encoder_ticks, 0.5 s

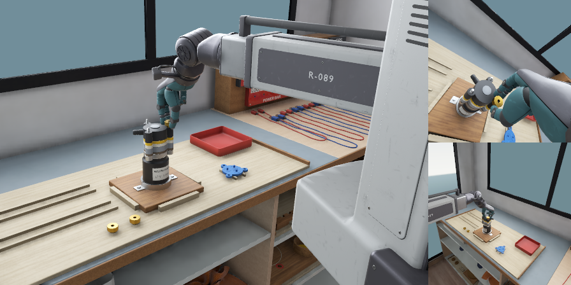R joints -29 89 49 -13 -55 22, 618 291 198, -1 0 -100, 98 19 -1, 22, tips 16 29 121, 24 64 122, 7 69 123, -8 29 64, -17 31 57. Torso joints 710. Base. Camera -399 533 572, 87 -31 -38, -32 -95 3
1721,3060,49,1901,1427,2300,22,16,29,121,24,64,122,7,69,123,-8,29,64,-17,31,57,710,0,0,2048

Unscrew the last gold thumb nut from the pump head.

1626,3061,145,1622,1001,3120,21,16,30,121,24,63,122,7,69,123,-8,29,63,-17,31,57,710,0,0,2048
